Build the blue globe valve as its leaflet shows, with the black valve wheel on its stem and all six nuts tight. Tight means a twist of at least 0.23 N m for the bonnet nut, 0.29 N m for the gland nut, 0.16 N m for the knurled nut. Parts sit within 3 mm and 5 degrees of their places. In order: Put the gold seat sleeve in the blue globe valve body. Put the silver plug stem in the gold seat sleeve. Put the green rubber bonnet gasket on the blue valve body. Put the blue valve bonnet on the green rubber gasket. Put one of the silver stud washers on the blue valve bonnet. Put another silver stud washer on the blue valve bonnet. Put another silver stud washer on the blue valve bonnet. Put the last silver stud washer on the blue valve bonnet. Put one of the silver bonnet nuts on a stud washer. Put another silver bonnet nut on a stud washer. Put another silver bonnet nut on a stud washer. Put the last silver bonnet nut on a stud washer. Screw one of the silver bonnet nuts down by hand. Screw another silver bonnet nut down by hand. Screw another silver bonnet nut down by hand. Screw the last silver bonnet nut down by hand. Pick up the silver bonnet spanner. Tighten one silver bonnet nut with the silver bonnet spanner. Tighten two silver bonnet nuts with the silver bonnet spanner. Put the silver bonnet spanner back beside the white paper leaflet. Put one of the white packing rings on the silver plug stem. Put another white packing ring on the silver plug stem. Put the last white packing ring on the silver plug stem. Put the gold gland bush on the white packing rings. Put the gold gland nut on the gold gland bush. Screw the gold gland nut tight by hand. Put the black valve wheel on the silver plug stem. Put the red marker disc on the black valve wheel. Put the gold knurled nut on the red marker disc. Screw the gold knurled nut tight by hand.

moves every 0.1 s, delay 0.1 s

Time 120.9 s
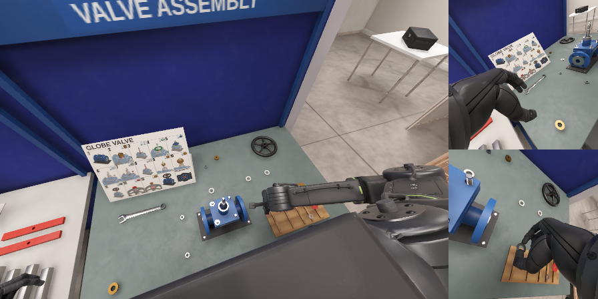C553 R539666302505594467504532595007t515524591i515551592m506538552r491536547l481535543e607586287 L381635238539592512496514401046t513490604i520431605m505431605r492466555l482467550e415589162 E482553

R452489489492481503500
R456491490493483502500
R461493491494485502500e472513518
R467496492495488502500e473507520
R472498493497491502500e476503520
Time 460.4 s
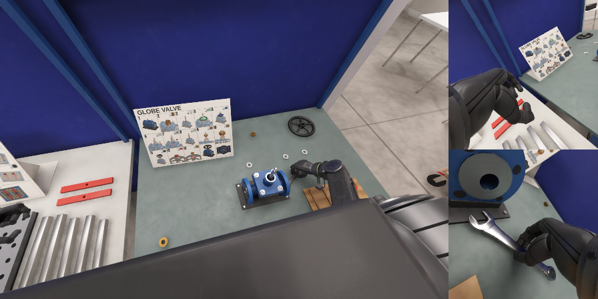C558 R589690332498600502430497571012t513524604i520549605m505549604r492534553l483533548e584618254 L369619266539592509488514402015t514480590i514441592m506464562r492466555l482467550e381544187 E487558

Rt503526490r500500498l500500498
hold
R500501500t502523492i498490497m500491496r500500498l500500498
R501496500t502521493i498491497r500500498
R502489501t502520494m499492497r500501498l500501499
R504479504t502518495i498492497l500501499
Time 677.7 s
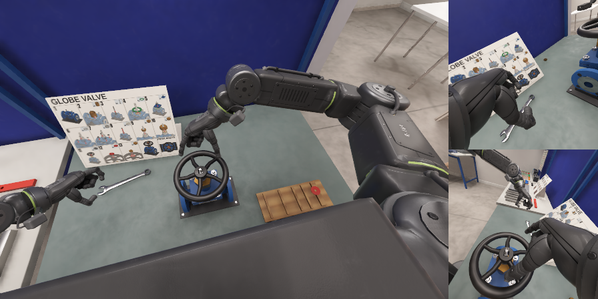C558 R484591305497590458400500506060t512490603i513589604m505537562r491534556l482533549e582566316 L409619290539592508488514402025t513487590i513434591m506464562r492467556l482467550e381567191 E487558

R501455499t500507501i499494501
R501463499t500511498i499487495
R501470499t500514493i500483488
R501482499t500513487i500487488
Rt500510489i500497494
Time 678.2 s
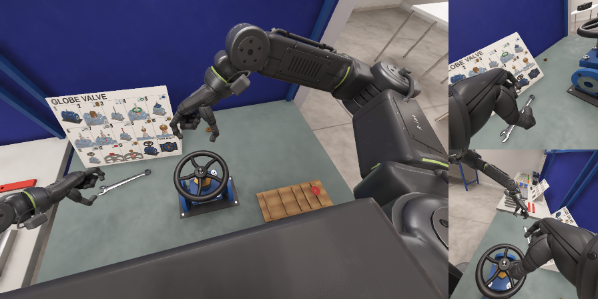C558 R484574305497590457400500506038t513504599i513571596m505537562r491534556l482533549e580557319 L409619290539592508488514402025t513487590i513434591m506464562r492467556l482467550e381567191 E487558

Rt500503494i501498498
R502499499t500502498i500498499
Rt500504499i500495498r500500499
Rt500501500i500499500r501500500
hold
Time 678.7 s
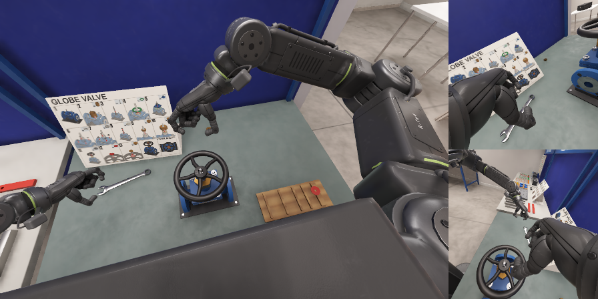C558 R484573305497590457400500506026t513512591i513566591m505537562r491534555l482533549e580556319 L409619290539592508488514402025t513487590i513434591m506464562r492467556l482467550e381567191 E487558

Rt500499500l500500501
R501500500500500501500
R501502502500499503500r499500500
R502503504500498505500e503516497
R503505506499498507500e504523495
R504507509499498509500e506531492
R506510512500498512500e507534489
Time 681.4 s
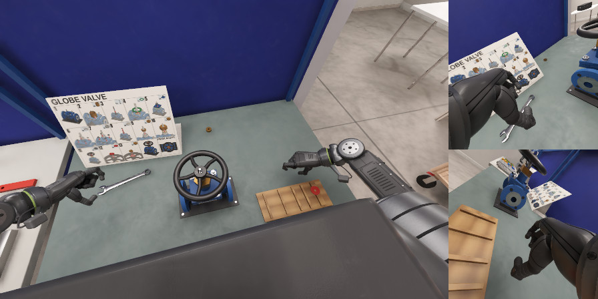C558 R568647314480598497404481519028t513511591i513567592m505537562r491533556l482533550e612593243 L409619290539592508488514402025t513487590i513434591m506464562r492467556l482467550e381567192 E487558

R548509477502496488500e510479482
R538505481501496490500e508483487
R528503486501497492500e506486491
R518502491
R509500495500499497500
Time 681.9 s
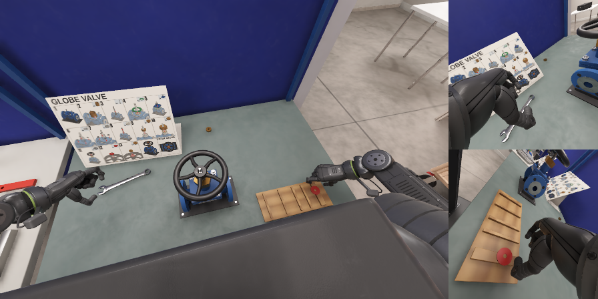C558 R590652304497600500401497514028t513511591i513567592m505537562r491533556l482533550e616584235 L409618290539592508488514402025t513487590i513434591m506464562r492467556l482467550e381567192 E487558

R503500498
hold
hold
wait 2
R499499501
hold
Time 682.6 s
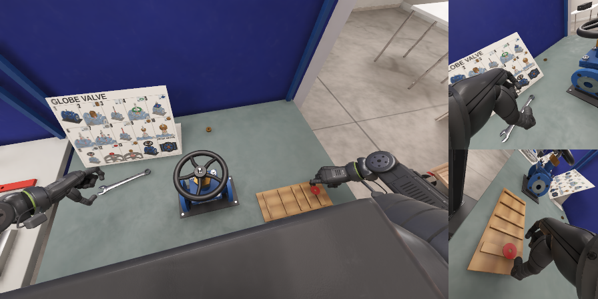C558 R592652303500600500401500513028t513511591i513567592m505537562r491533556l482533550e617583234 L409618290539592508488514402025t513487590i513434591m506464562r492467556l482467550e381567192 E487558

hold
hold
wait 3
R499508498
R498517497
R497523497
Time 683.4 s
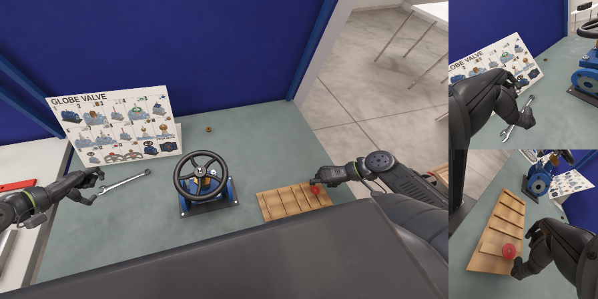C558 R592652303500600500401500513028t513511591i513567592m505537562r491533556l482533550e617584234 L409618290539592508488514402025t513487590i513434591m506464562r492467556l482467550e381567192 E487558

R498524497
R499521498
R500516499
R500509500
hold
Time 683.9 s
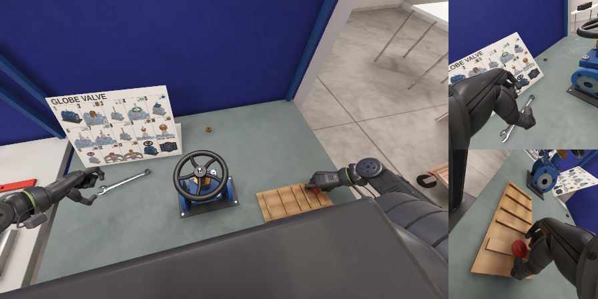C558 R591662302500600500401500513028t513511591i513567592m505537562r491533556l482533550e615588236 L409618290539592508488514402025t513487590i513434591m506464562r492467556l482467550e381567192 E487558

hold
hold
Rt501505500i501495500
hold
Ri501495500
Rt500502500i500495500
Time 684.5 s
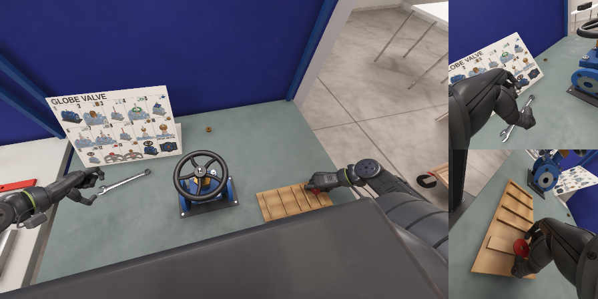C558 R591663302500600500401500513023t513515591i514563592m505537562r491533556l482533550e614588236 L409618290539592508488514402025t513487590i513434591m506464562r492467556l482467550e381567192 E487558

Ri500495500
Rt499497500i500495500
Rt500500499i500498499l501500499
Rt501504499i501497498m500500498r500501498l501500498
Rm500500497r500500497
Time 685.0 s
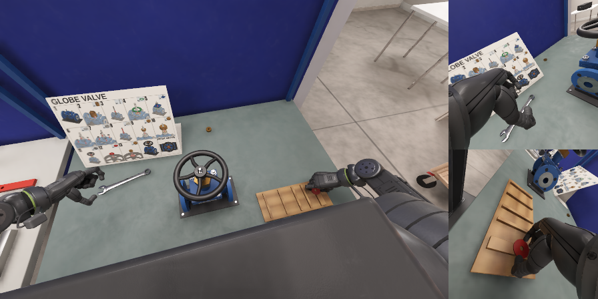C558 R591663303500600500401500513021t513514591i514558592m505537562r491533556l482533550e615588236 L409618290539592508488514402025t513487590i513434591m506464562r492467556l482467550e381567192 E487558

Rt501505500i501496499l500500498
Rt500504499i501494498m500500497r500500498l500500498
Rr500500498l500500498
R500498499m501500497r500500498
R500494499
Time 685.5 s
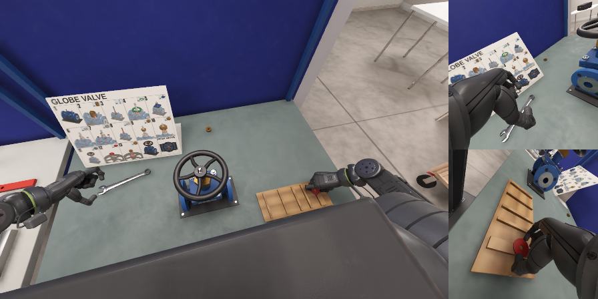C558 R591663303500600500401500513019t514517591i514559592m505537558r491534552l482533547e615588236 L409618290539592508488514402025t513487590i513434591m506464562r492467556l482467550e381567192 E487558

R500487499t500505499i501493498r500501498l501501498
R500480500t500505498i501492497m500501498
R499473500
R497467500t500506497i501492497m500501498r500501498l500501499
R489464501
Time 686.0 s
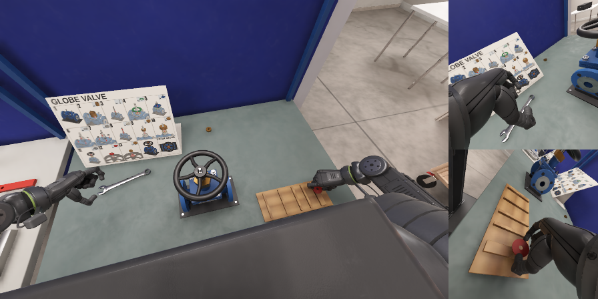C558 R591656302500600500401500513019t514517591i514559592m506538554r492534550l482534545e616585234 L409618290539592508488514402025t513487590i513434591m506464562r492467556l482467550e381567192 E487558

R479464502
R469467503m500500499r500501499l500500499e505490502
R463470504e505492506
R459473504e505493510
R458475505
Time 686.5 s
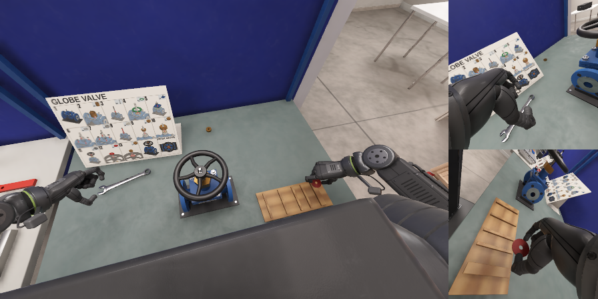C558 R581641304501600500401501513019t514517591i514559592m506538553r492536548l482535543e618581233 L409618290539592508488514402025t513487590i513434591m506464562r492467556l482467550e381567192 E487558

R457476504
R456477504
R456477504
R457477505
R456476505500498500500
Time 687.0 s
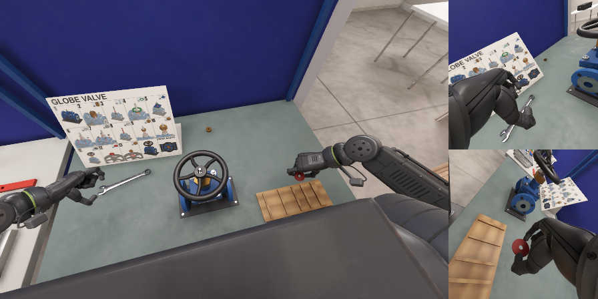C558 R562631306501600500401501513019t514517591i514559592m506538553r492536548l482535543e620579241 L409619290539592508488514402025t513487590i513434591m506464562r492467556l482467550e381567192 E487558

R455476505501495498500
R457478504501493496500
R462480504501492495500
R467482503501492495500e489504545
R466481504502490495500e477531540
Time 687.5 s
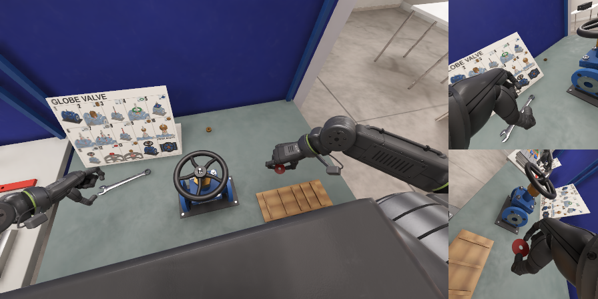C558 R543621308506600501400506505019t514517591i514559592m506538553r492536548l482535543e622570264 L409619290539592508488514402025t513487590i513434591m506464562r492467556l482467550e381567192 E487558

R461479504502489494500e466542545
R456477504502487493500e460531557
R454476504502487492500e459507566
R454476504502487492500t500505499i500494499r500501499e461483570
R456476505503488492500t500498502i499502503m500499505r500499503l500499503e461466568
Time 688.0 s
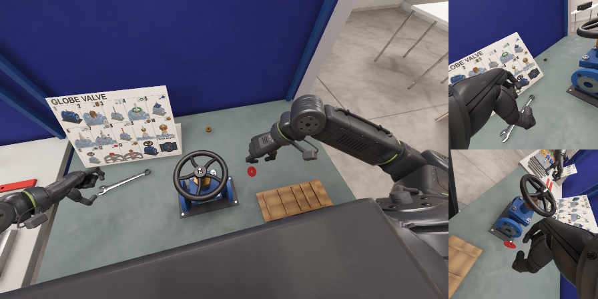C558 R526612310516599505402516489010t514522589i515552589m506538553r492536548l482535543e608582286 L409619290539592508488514402025t513487590i513434591m506464562r492467556l482467550e381567192 E487558

R469482503502491495500t500501502i500498503m499499510r500498508l500498507e471470547
R484489501t500502502i500497502e484480524
R496495499500498500500t501504500i501495500
Rt501505500i501494500
Rt500504500i500495500
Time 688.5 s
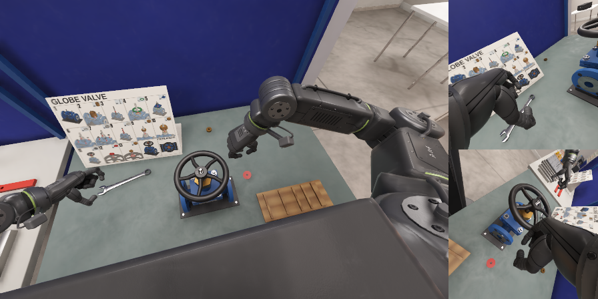C558 R515606311523597509406524478005t514525591i515548592m505537562r492534555l482533550e598572304 L409619290539592508488514402025t513487590i513434591m506464562r492467556l482467550e381567191 E487558

Rt500503500i500496499
Rt499504500
Rt500504500
Rt500505500i500499500
R502501500t500499499i499506500
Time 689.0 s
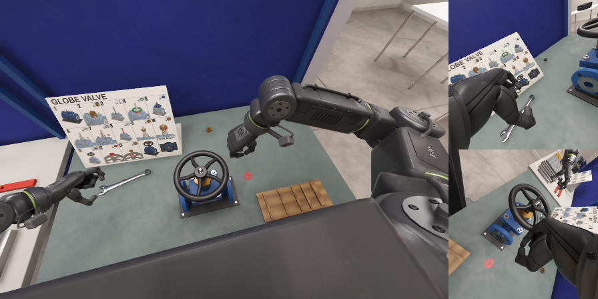C558 R514605311522597509406524477000t514531591i516543591m505537562r492534555l482533550e598572304 L409619290539592508488514402025t513487590i513434591m506464562r492467556l482467550e381567191 E487558

R509506506499499501500t500492500i499511500e510492495
R517514513499498503500t499487500i498515500e519484489
R524526518498497505500t499483500i498517500e525485482
R527536520497496506500t499488501i498513500e524493479
R524546517497496507500t499492500
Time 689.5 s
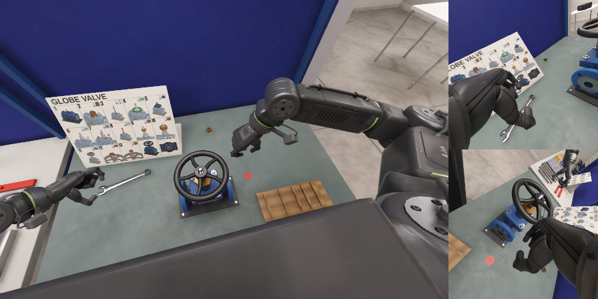C558 R519610315520598508406521475016t514520591i514559592m505537563r492534555l482533550e603568301 L409619290539592508488514402025t513487590i513434591m506464562r492467556l482467550e381567191 E487558

R518552514497496507500
R511556508497496507500
R506558504497496507500
R503558501497496507500
R502557500498496507500
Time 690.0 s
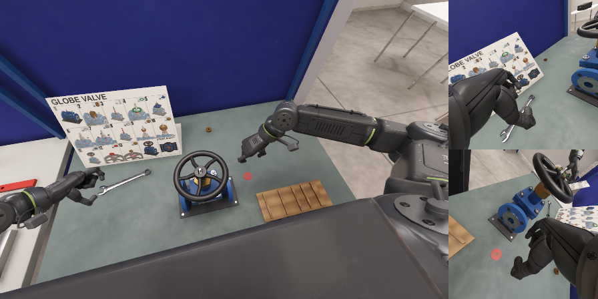C558 R525633321509600503406509468027t513512591i513567592m505537563r492534555l482533550e606573295 L409619290539592508488514402025t513487590i513434591m506464562r492467556l482467550e381567191 E487558

R502552499498496506500
R501546498498496505500
R501536499499497504500
R501527499
R501517499
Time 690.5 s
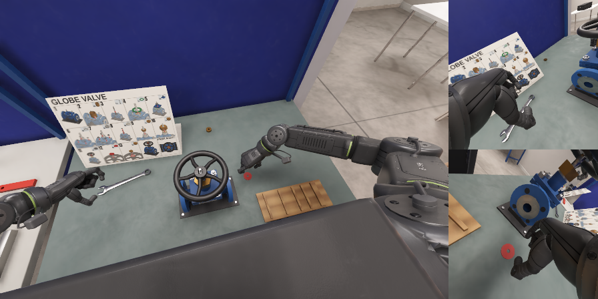C558 R526655321500600499408500462027t513512591i513567592m505537563r492534555l482533550e602584293 L409619290539592508488514402025t513487590i513434591m506464562r492467556l482467550e381567191 E487558

R501509499500500501500
hold
hold
hold
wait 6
R500507496
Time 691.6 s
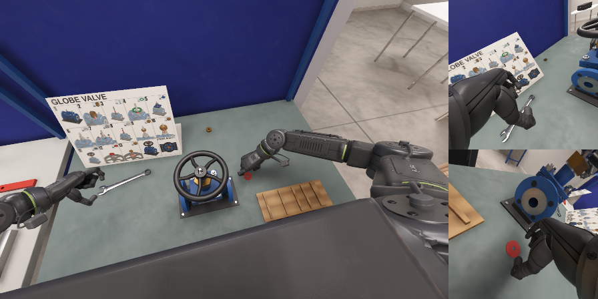C558 R526660321498600499408498462027t513512591i513567592m505537563r492534555l482533550e601586293 L409619290539592508488514402025t513487590i513434591m506464562r492467556l482467550e381567191 E487558

R499514494
R498518495
R499515497501500499500
R500510498
hold
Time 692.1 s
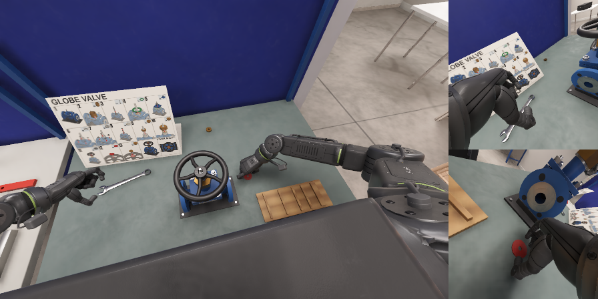C558 R525666319499600499408499462027t513512591i513567592m505537563r492534555l482533550e599588292 L409619290539592508488514402025t513487590i513434591m506464562r492467556l482467550e381567191 E487558

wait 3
R501501500
R501502500
R500503499
hold
hold
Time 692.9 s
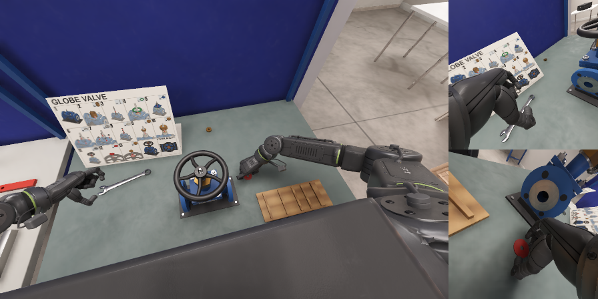C558 R525667320499600500408499462027t513512591i513567591m505537563r492534555l482533550e599589292 L409619290539592508488514402025t513487590i513434591m506464562r492467556l482467550e381567192 E487558

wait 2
R501502499
hold
Rt501503500i501497500
Rt501505500i501495500
hold
Ri500495500
Ri500495500
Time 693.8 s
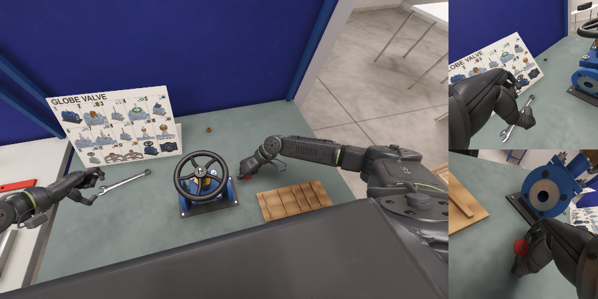C558 R525667319499600500408499462022t513516590i514562591m505537563r492534555l482533550e599589292 L409619290539592508488514402025t513487590i513434591m506464562r492467556l482467550e381567192 E487558

Rt500502500
Rt500498500i500500501
Rt500501500i500498500m500500499r500500499l501500499
Rt500502499i500497499m501500497r500500498l501500498
Rt500504499i500495499r500500497
Ri501495499m500500497l500500498
R501498500m500500497r500500498
R501495499l500501498
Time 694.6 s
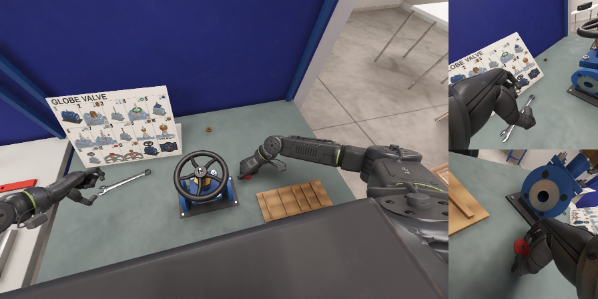C558 R525667319499600500408499462019t514517590i514560591m505537559r492534553l482533548e599589292 L409619290539592508488514402025t513487590i513434591m506464562r492467556l482467550e381567192 E487558

R501491499m500500498r500501498
R500489499t500504499i501493498
R500489499m500500498r500501498l500501498
R500491499t500505498i501492497m500500498
R501494500
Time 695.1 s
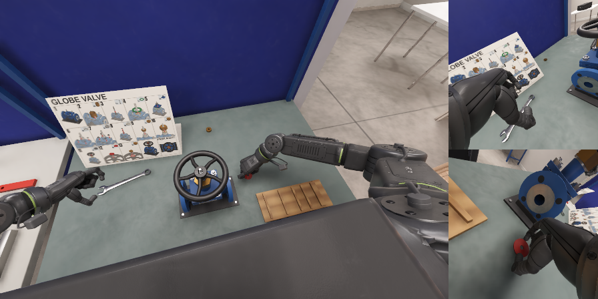C558 R525664319499600500408499462019t514517591i514560592m505537556r492535550l482534545e600588292 L409619290539592508488514402025t513487590i513434591m506464562r492467556l482467550e381567191 E487558

R501496500m500501498r499501498l500501498
hold
hold
hold
Rt499503499i501494498m500500499
Rt499501499i501496498m500499500l500499501
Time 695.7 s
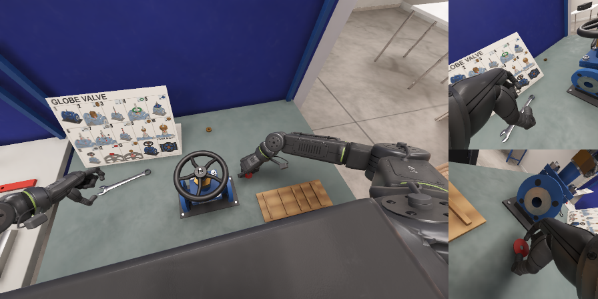C558 R525662319499600500408499462019t514517591i514560592m505538553r491536547l482535543e601587292 L409619290539592508488514402025t513487590i513434591m506464562r492467556l482467550e381567191 E487558

Rm500499502r500500501
Ri501496499l501499502
Rm500500502r500499502
hold
hold
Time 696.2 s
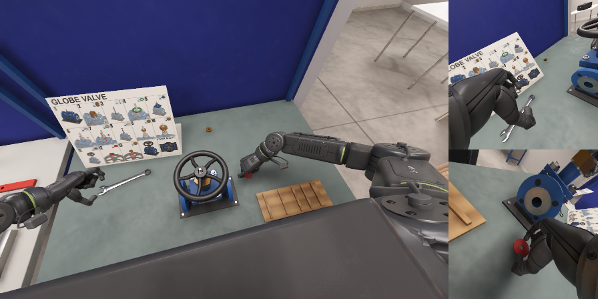C558 R525662319499600500408499462019t513517591i514560592m505537555r491535549l482534545e600587292 L409619290539592508488514402025t513487590i513434591m506464562r492467556l482467550e381567191 E487558

Re500493506
Re499485513
Re498480517
Re497479518
Re496479518
